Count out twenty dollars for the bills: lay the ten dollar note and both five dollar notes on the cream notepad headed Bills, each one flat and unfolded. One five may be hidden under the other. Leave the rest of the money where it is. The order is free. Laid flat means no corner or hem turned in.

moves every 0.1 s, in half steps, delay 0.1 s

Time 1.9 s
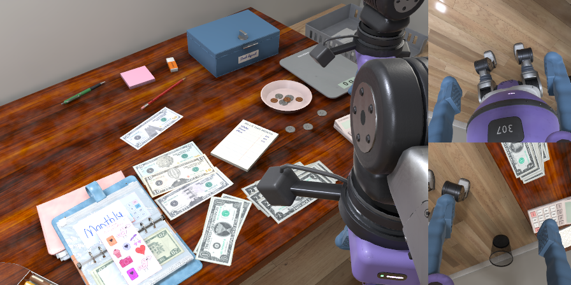C543 R556618392500600500514500599100e632550415 L529596301500600500515500599100e535560223

hold
R500504500 L500504500
R500514500e500514500 L500514500e500514500
R500530500e500530500 L500530500e500530500
R500542500e500540500 L500542500e500542500
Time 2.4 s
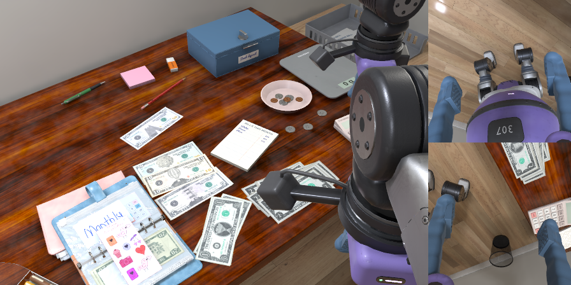C543 R556621392500600500514500599100e632551415 L529599301500600500515500599100e535561223

R500550500e499544502 L500550500e498546499
R500546500e499542502 L500546500e498542499
R500538500e500536500 L498538499e500536500
R500536500e500536500 L500536500e500536500
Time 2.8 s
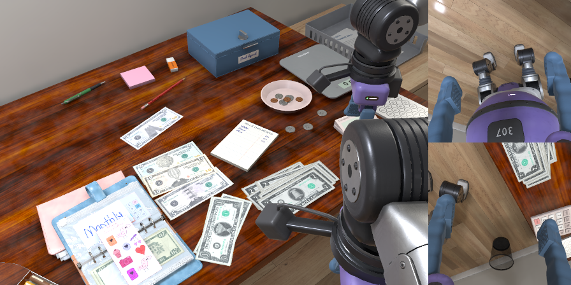C543 R556631392500600500514500599100e632561415 L529609301500600500515500599100e535571223

R500534500e500536500 L500534500e500536500
R500536500e500536500 L500536500e500536500
R500536500e500536500 L500536500e500536500
R500536500e500536500 L500536500e500536500
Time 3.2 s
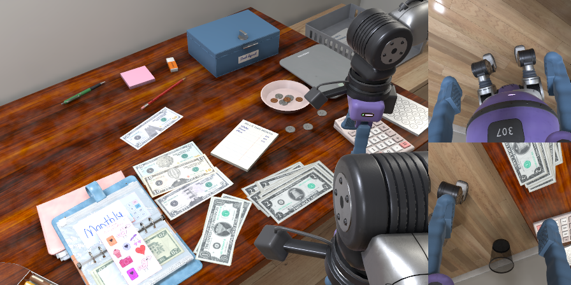C543 R556639392500600500514500599100e632568415 L529617301500600500515500599100e535578223

R500534500e500536500 L500534500e500534500
R500534500e500536500 L500534500e500534500
R500532500e501534498 L500534500e500534500
R500528500e501534498 L500528500e502534501
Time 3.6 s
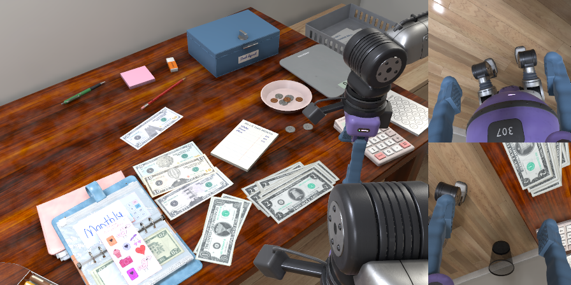C543 R556647392500600500514500599100e632576415 L529625301500600500514500599100e535586223

R500516500e501526498 L500516500e502524501
hold
R500500500
hold
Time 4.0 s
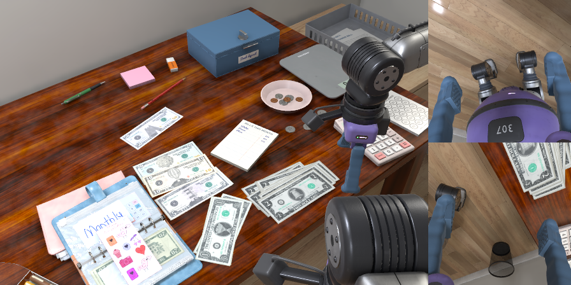C543 R556649392500600500514500599100e632582415 L529627301500600500514500599100e535591223

hold
hold
R499500502500502500500
R495498511500508504500
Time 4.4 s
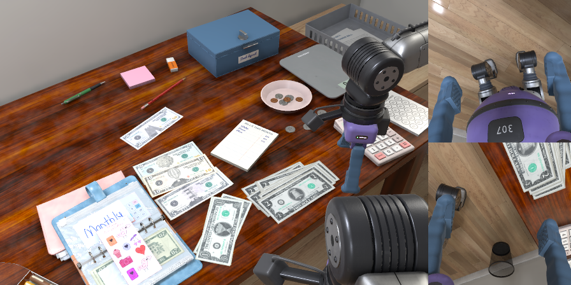C543 R556649392500600500515500599100e632581415 L529628301500600500515500599100e535591223

R487496525499518513500
R481496538497528519500e531552515
R474496548494538525500e534572517
R467498552492546528500e530586517
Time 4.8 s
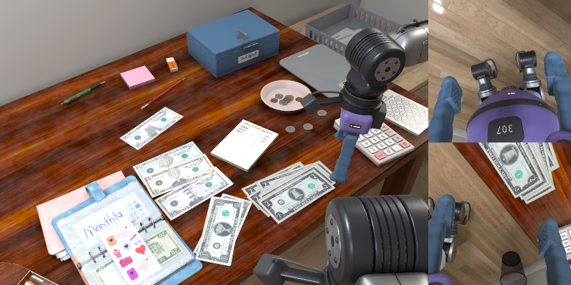C543 R553648399489599499530504595100e636587417 L529628301500600500514500599100e535591223

R458502547491548530500
R453506536487546527500
R450506527486542526500e491594504
R452504517488534523500e484598499
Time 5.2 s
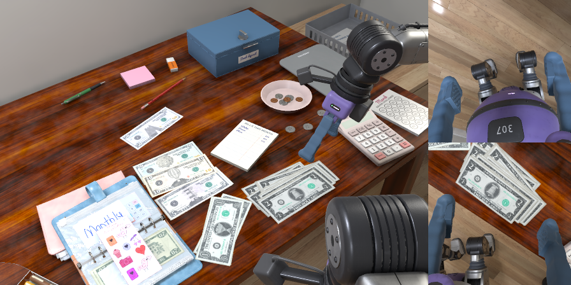C543 R544649408468595498559522578100e640606419 L529628301500600500514500599100e535591223

R456502505488526519500e479572496
R468500501492518512500e483538496
R484500499497508505500e489520498
R496500500499502502500
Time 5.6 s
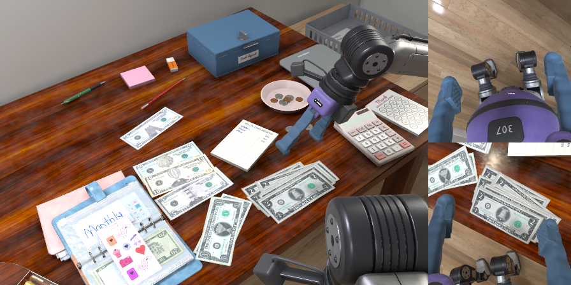C543 R535649409456590497568535564100e636621419 L529628301500600500515500599100e535591223

hold
hold
hold
R484502499500500496460
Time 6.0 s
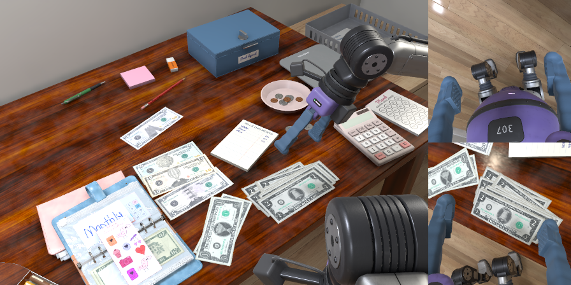C543 R535649409456590497568535564100e636622419 L529628301500600500514500599100e535591223

R468502498502502494460e435550490
R458500495503502492460e426552486
R449504494502502489500e415538481
R424504492504504486460
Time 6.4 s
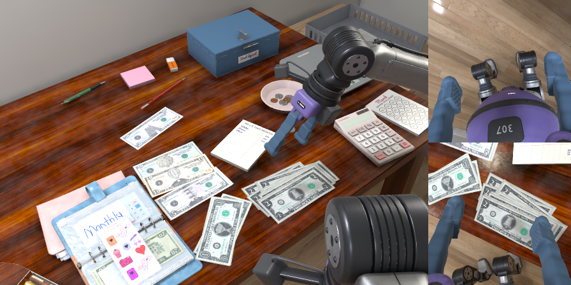C543 R528650409461592498571531564068e625630417 L529628301500600500515500599100e535591223

R406508488505504484464
R400510486506504483500
R400514489505506482500
R400520489505506482500
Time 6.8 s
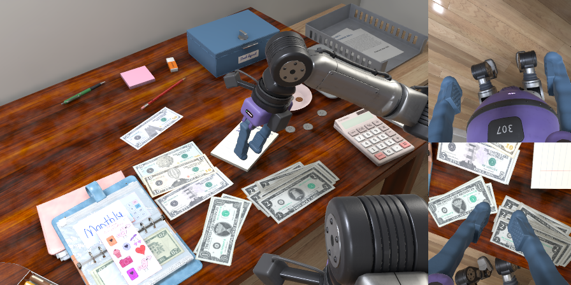C543 R508651406473596502576520562024e598634408 L529628301500600500515500599100e535591223

R408530489506504483500
R421538490506504483500
R433544493506506483500
R453550496506504487500
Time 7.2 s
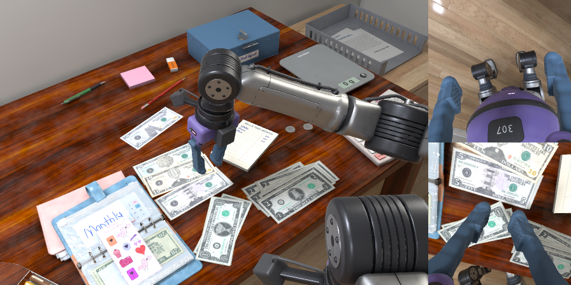C543 R489658404488599506580506560024e574628393 L529628301500600500514500599100e535591223

R472554499504502493500
R489540502502502497500
hold
hold
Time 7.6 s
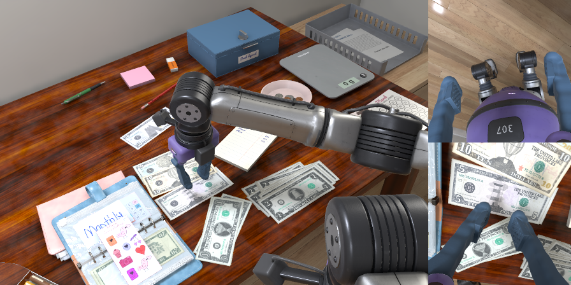C543 R484667403495599509581499559024e565623382 L529628301500600500514500599100e535591223

R500502500
hold
hold
R499536502
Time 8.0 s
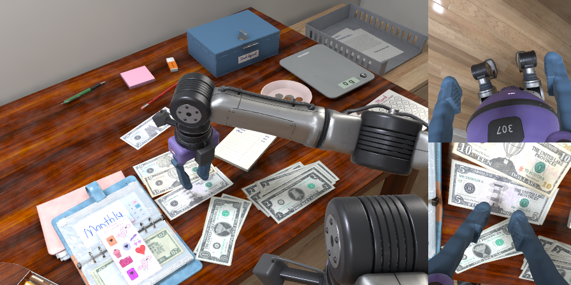C543 R484667403494599509581500559024e565624382 L529628301500600500514500599100e535591223

R500568504
R497568505
R498546503
R500524500
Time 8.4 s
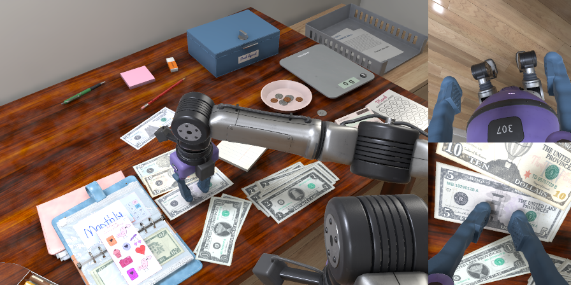C543 R484678404494599509581500559024e565627380 L529628301500600500514500599100e535591223

R503518499498500499500
R506518494494500494500
R512520489489500491500
R517522485488500490500
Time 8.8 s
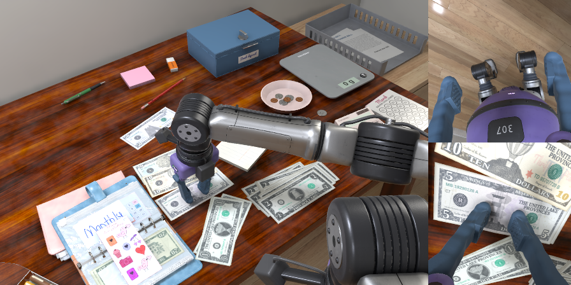C543 R484678403495600506581500559024e564627379 L529628301500600500514500599100e535591223

R519524486489500491500
R513526491493500493500
R507528497
hold
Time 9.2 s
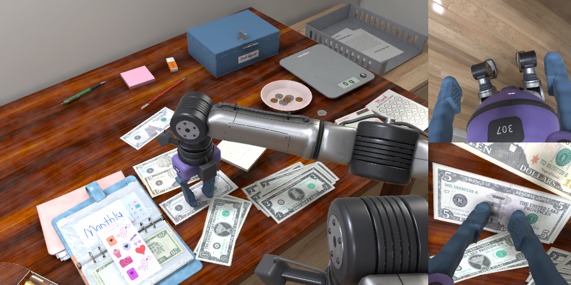C543 R486679401499600500581500559024e563626378 L529627301500600500514500599100e535591223

hold
R506528499498500496490
R506528499498502496490
R506528499498502499490
hold
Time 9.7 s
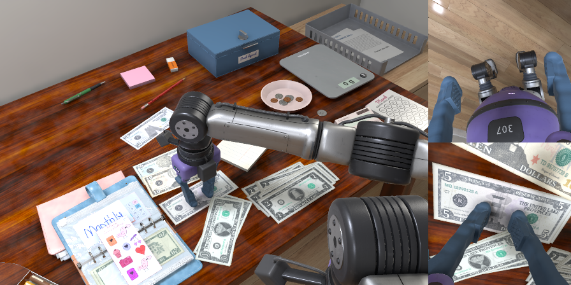C543 R486679401500600500581500559023e562625377 L529627301500600500514500599100e535591223

R503526499499500497493
R501526498498500496493
hold
R504524500498500499495
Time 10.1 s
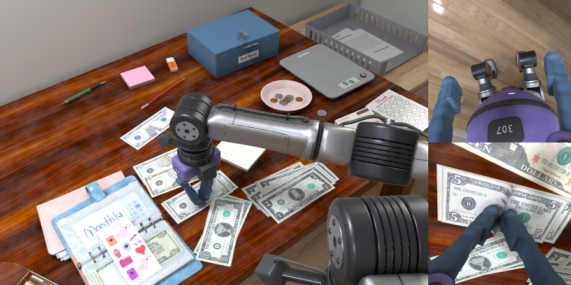C543 R486679401500600500581500559004e562625377 L529627301500600500514500599100e535591223

hold
hold
hold
hold
R500500500501500498500
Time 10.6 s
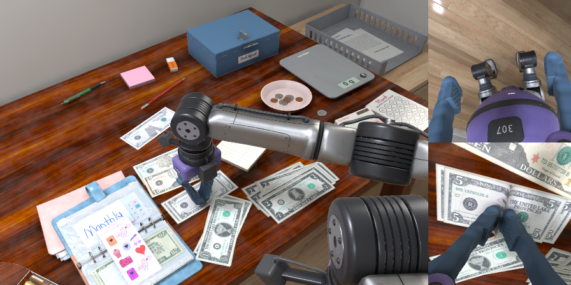C543 R486679401499600500581500559001e563626378 L529627301500600500514500599100e535591223

R496478500503500502500
R489460495
R486452489503500502500
R479456484507500504500
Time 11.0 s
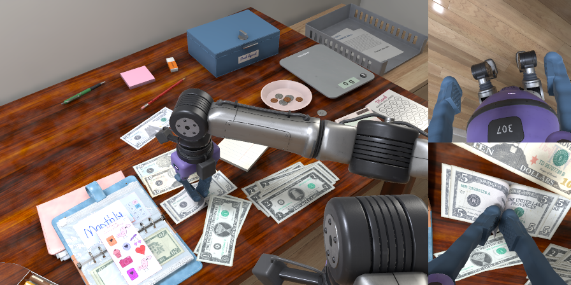C543 R485675401498600501581501559001e563625379 L529628301500600500514500599100e535591223

R480456487507500504500
R494446498
R511436516502498501500
R534440543500492500500
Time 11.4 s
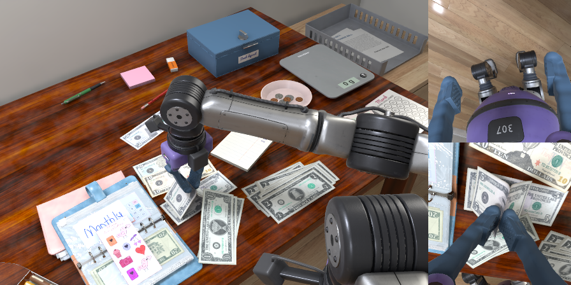C543 R482664398496600505581500559001e561620377 L529628301500600500515500599100e535591223

R550448563497486498500e537486557
R561462575497482498500
R565476577497482498500
R567490581496482495500
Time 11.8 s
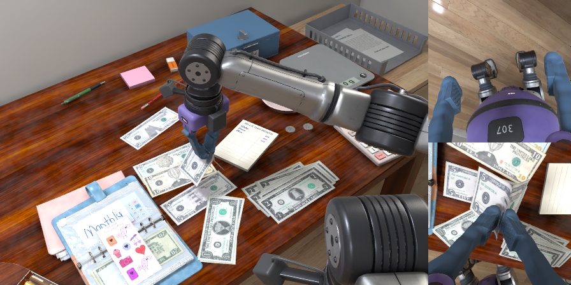C543 R492652411496600504575500566001e569618388 L529627301500600500514500599100e535591223

R566498582496482495500
R567508581498482496500
R565516577498480496500
R552524564498484496500
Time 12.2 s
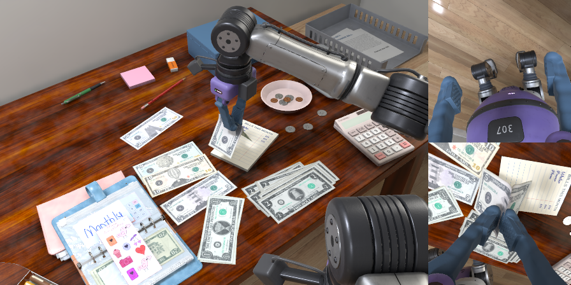C543 R506652429498600501565500576001e579619399 L529628301500600500515500599100e535591223

R536528544498488499500
R518520521
R505508508
R500502500501500498500
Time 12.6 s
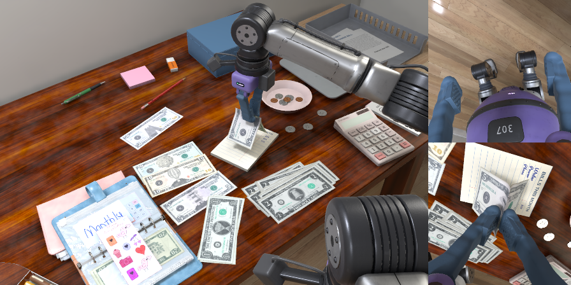C543 R515657439499600500558501582001e584620403 L529628301500600500514500599100e535591223

hold
hold
hold
hold
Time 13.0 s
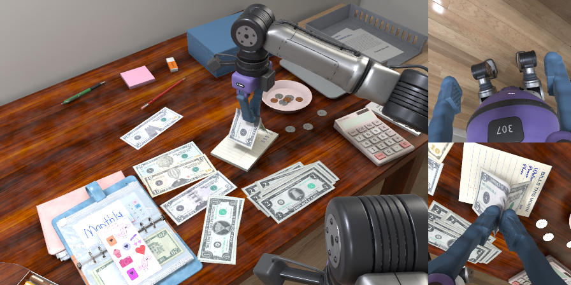C543 R515657439500600500558500582001e584620403 L529628301500600500515500599100e535591223

hold
hold
hold
hold
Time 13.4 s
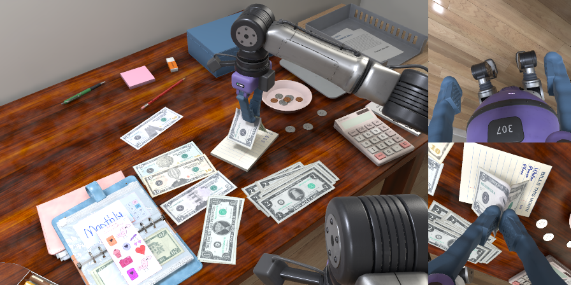C543 R515657439500600500558500582001e584620403 L529628301500600500515500599100e535591223

hold
hold
hold
hold
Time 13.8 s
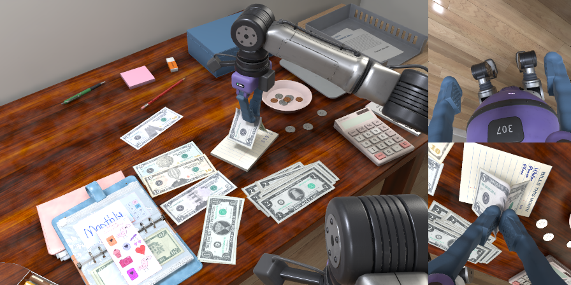C543 R515657439500600500558500582001e584620403 L529628301500600500515500599100e535591223

hold
hold
hold
hold
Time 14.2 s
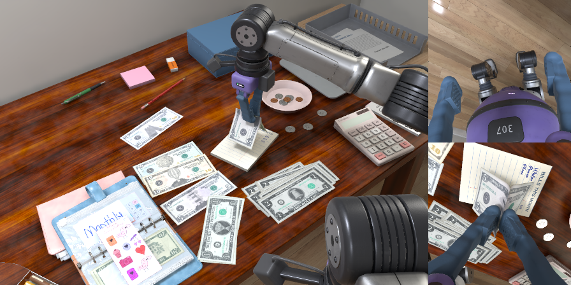C543 R515657439500600500558500582001e584620403 L529628301500600500515500599100e535591223

R500528500
R500556500
R499566502
R500560500
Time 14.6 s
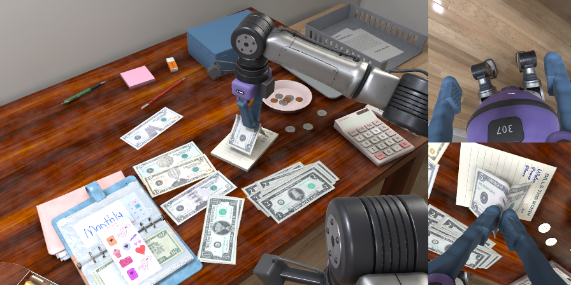C543 R515663439500600500558500582001e585623403 L529628301500600500514500599100e535591223

R500548500
R500536500500500500540
R500520500500500500540
R500506500500500500540
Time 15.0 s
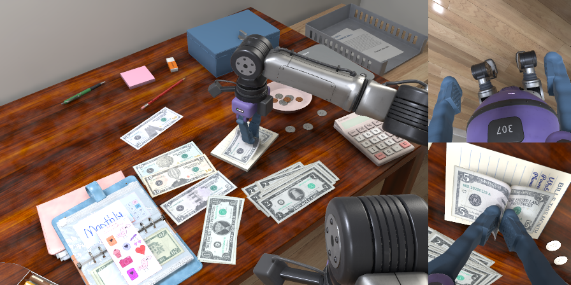C543 R515674439500600500558500582005e585628402 L529628301500600500514500599100e535591223

R500500500500500500530
hold
hold
hold
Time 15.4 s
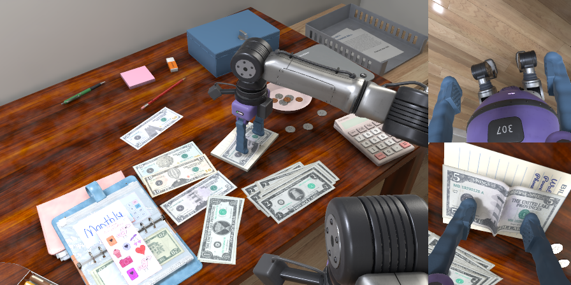C543 R515675439500600500558500582056e585628402 L529628301500600500514500599100e535591223

R495500504
R490502508
R492518505
R497532501
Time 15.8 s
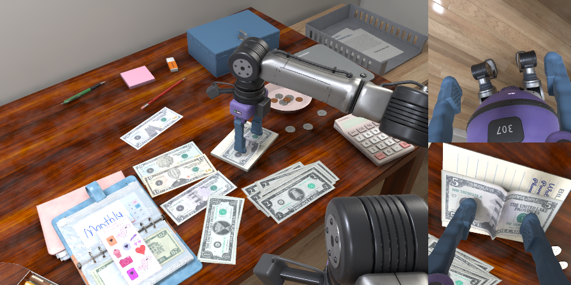C543 R514675440500600500558500582056e583627401 L529628301500600500514500599100e535591223

R500526500
R502526501498500499524
hold
hold
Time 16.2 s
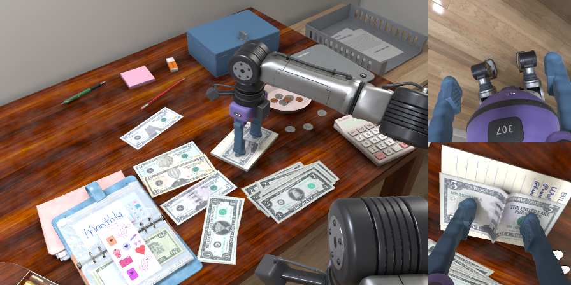C543 R513676440500600500558500582056e583627400 L529627300500600500515500599100e535591223

hold
R504526505
hold
hold
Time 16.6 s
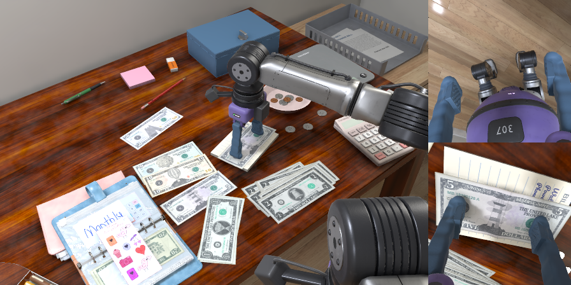C543 R513677439500600500558500582079e582627400 L529627300500600500514500599100e535591223

hold
R504504505
R503482502
R497458493500500500500
R487440480502502501460
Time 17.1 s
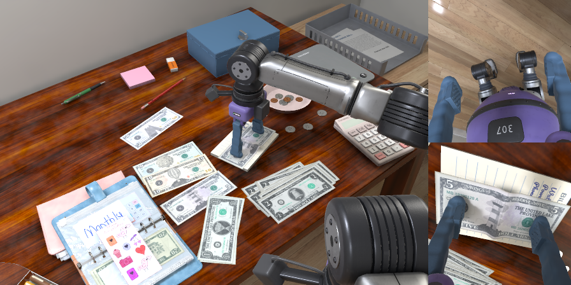C543 R513676440501600499558500582080e582627400 L529628301500600500514500599100e535591223

R470442457500508500460
R456454439500512500460e475478484
R449466427500516500460
R448478425500518500482
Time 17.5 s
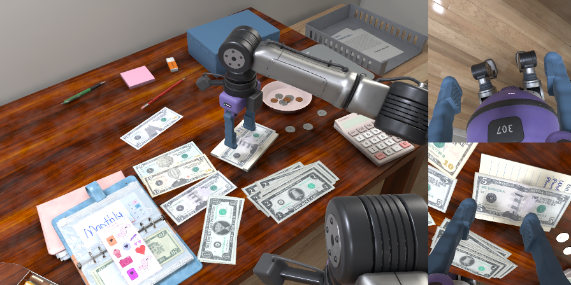C543 R507664431500600500562500579042e579623398 L529628301500600500514500599100e535591223

R445492422500516500500
R443500421500516500500
R445512422500518500500
R449522427500518500500
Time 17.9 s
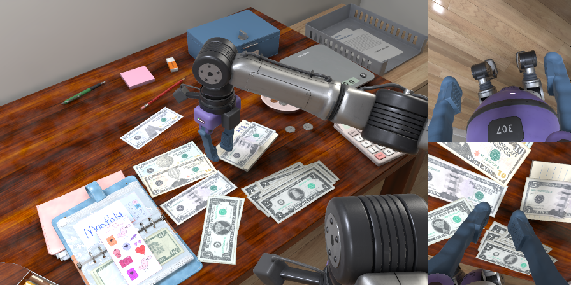C543 R496661414500600500572500570024e570621390 L529628301500600500514500599100e535591223

R462534445499512502500
R477538466499508502500
R488526485
R496508495
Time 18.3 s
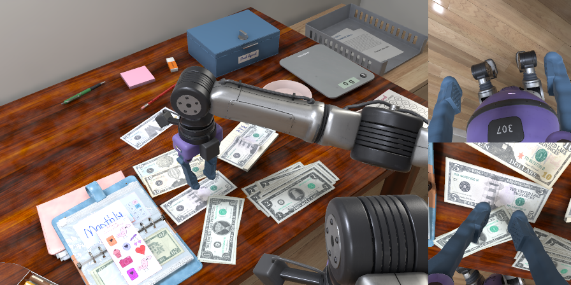C543 R487668402500600500578500562024e564622381 L529628301500600500514500599100e535591223

R500500500500500500500
hold
hold
R495526508507500504500
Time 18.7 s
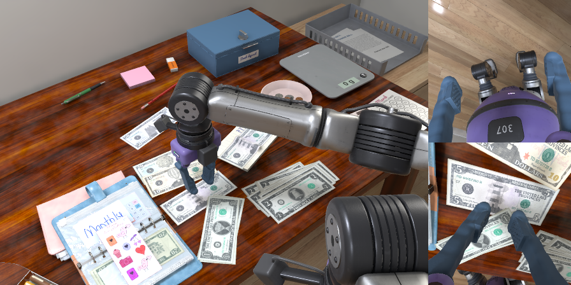C543 R487669401500600500579500562024e563622380 L529628301500600500514500599100e535591223

R489550514511500509500
R492554512507500507500
R497538505
R499520502
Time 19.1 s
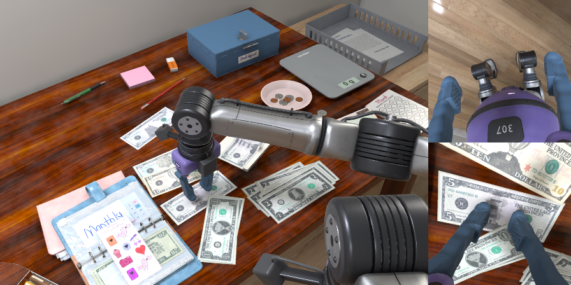C543 R485677403496600505579500562024e565627381 L529628301500600500514500599100e535591223

R500510500
R502510494498500496500
R505510489494500494500
R506512483493500493500
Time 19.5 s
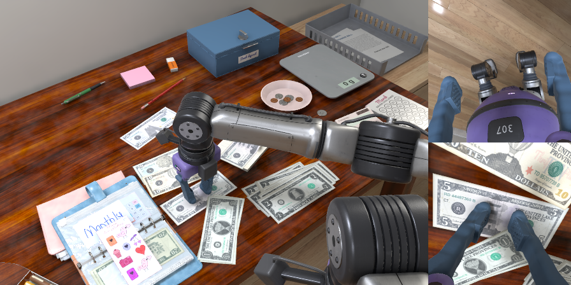C543 R485678403496600505579500562024e564627380 L529627301500600500514500599100e535591223

R508514484493500493500
R505516489
R502518497497500498490
R501518498498500499490
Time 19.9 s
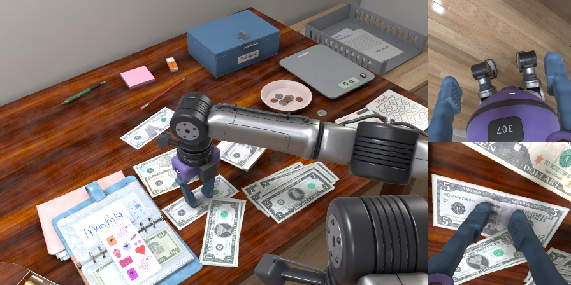C543 R486679401500600501579500562024e563626378 L529627301500600500515500599100e535591223

R501518498499500497490
R501516498499500497493
R501516498498500499493
R503516499498500499493
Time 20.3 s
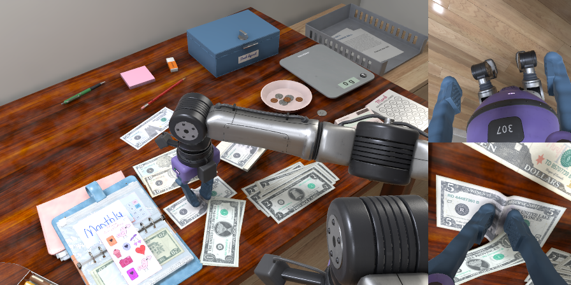C543 R486679401500600500579500562014e562625377 L529628301500600500515500599100e535591223

hold
R501514498501500498495
hold
hold
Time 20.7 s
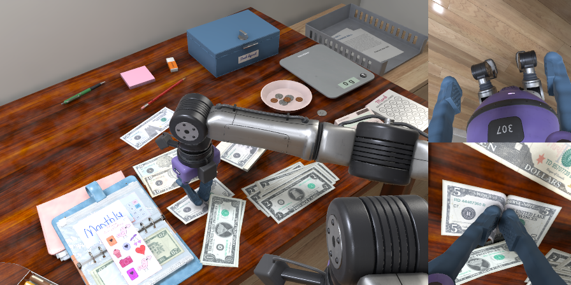C543 R486679400500600500579500562001e563626378 L529628301500600500514500599100e535591223

hold
hold
R497502505503500502500
R492492512507500507500
R491482513507500507500
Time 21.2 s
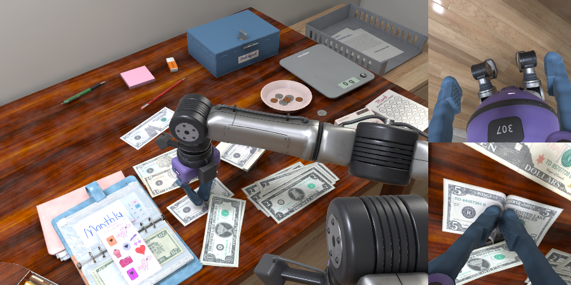C543 R486679401499600501579500562001e563626378 L529628301500600500514500599100e535591223

R491476506505500503500
R492472502503500502500
R492468502
R494458506502500501500
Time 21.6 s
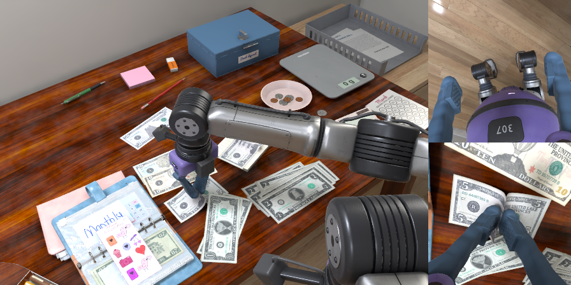C543 R484674402496600505579500562001e564625379 L529628301500600500514500599100e535591223

R492448505503498502500
R492442512507500504500
R493438522507500507500
R507442530504498505500
